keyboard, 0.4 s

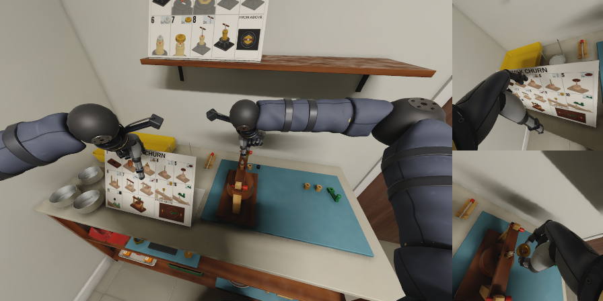R 75 354 433, 1 100 0, 41 -1 91, 16, tips 15 25 124, 15 66 126, 7 45 63, -10 43 56, -22 42 51. L -270 332 349, 0 100 0, 41 0 -91, 96, tips 15 13 123, 24 -106 124, 6 -106 125, -10 -40 66, -21 -39 59. Base. Camera 648, 0 63 78, 100 0 0

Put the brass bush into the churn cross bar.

R> a9 f19 q1 x15
